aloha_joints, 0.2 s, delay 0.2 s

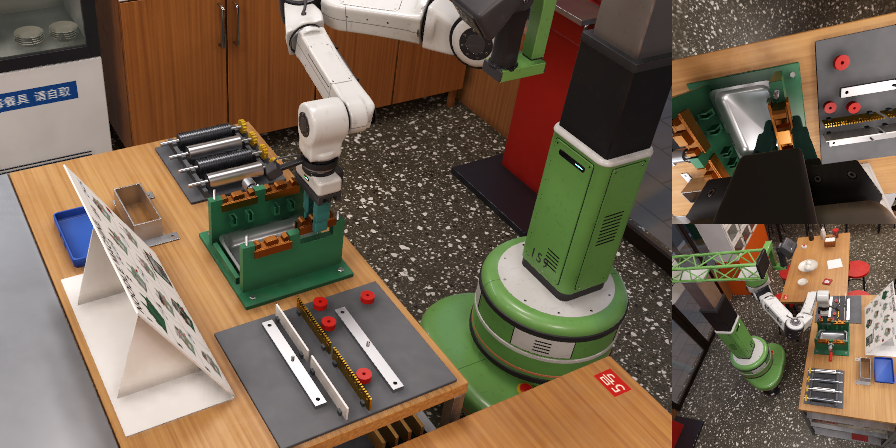R joints 52 90 -109 138 76 -77 -93, 701 46 958, 0 0 -100, -2 100 0, 25. Torso joints 472. Base. Camera 1322 1177 1953, -40 -68 -61, -88 46 6
[0.902, 1.579, -1.896, 2.410, 1.332, -1.350, -1.627, 0.27, 0.472, 0.000, 0.000, 0.000]

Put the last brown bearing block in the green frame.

[0.901, 1.574, -1.904, 2.413, 1.318, -1.349, -1.621, 0.00, 0.472, 0.000, 0.000, 0.000]
